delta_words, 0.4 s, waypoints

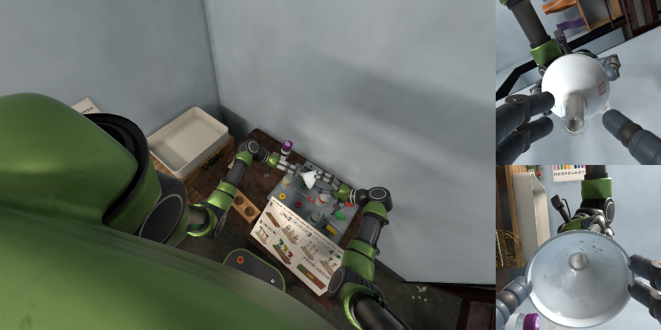R 288 710 351, -87 -2 49, 1 -100 -3, 78, tips 0 -47 145, 12 48 147, -12 48 146. L 216 711 393, 87 1 -49, 24 86 44, 39, tips 0 29 145, 12 -28 147, -12 -28 147. Base. Camera 1043, 0 86 52, 100 0 0

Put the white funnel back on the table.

R right 0 close 14t500511499i500491500m500489500 L right 6 down 1 near 4 tipaway 0 open 1t500501501i500499500m500499500
